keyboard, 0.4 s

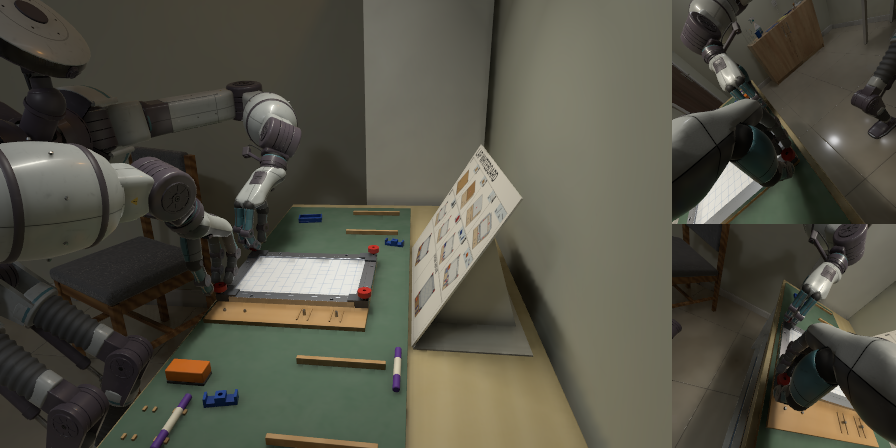R -252 394 787, 1 100 2, 36 -2 93, 24, tips 22 38 153, 34 79 155, 9 85 156. L -206 395 1004, 0 100 -2, 36 2 93, 23, tips 21 -38 153, 33 -83 155, 9 -79 154. Base. Camera 1242, -1 34 94, 100 4 0

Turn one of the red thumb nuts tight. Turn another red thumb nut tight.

R> d22 s5 x4 index 0 -1 0 middle 1 -2 0 L> a22 w5 x3 index 0 1 0
